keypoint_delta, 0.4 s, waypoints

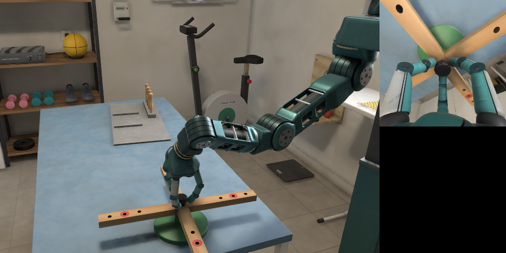R -15 574 811, 0 100 0, 66 0 -75, 33, tips 0 -25 152, 22 12 153, -21 12 152. Base. Camera 673, 1 40 92, 100 -2 0

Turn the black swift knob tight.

R501500500486500462513500541t500501500i497499500m502499500 B500500500
